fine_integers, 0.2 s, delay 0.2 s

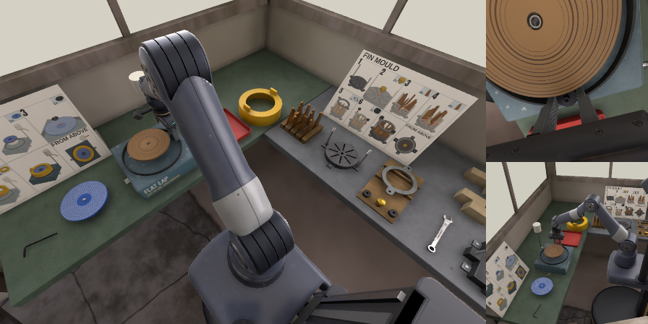R 595 -50 98, 1 0 -100, 100 1 1, 30. Base. Camera -4 106 714, 43 -37 -82, -65 -76 0
59453,-5042,9763,22093,22250,91,3033,0,0,0

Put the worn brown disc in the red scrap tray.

59399,-5020,9788,22092,22248,89,4333,-2,10,-5
